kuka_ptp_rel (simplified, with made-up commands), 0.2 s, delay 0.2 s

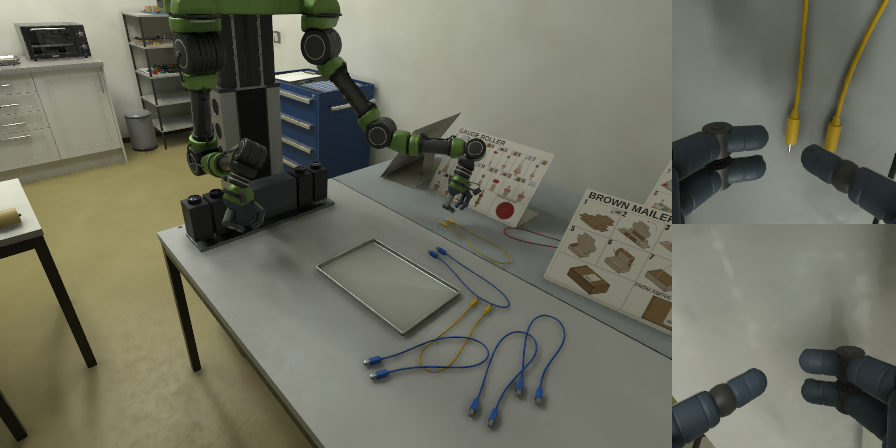R joints -7 -18 135 -37 -108 -91, 368 -238 831, 21 10 -97, 3 99 10, 21, tips 0 -20 129, 12 18 131, -12 18 131. L joints 32 36 59 28 -110 65, 584 500 778, -1 15 -99, 2 -99 -15, 22, tips 0 20 129, 12 -19 131, -12 -19 131. Torso joints 563. Base. Camera 1356 -636 1479, -69 51 -51, 58 81 3

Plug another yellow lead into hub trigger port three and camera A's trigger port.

R: PTP_REL {A1 -0.01, A2 0.05, A3 -0.06, A4 -0.01, A5 -0.01, A6 0.00}
L: PTP_REL {A1 0.01, A2 0.39, A3 -1.01, A4 -0.10, A5 0.53, A6 -0.30}
L: GRIP(21.9)
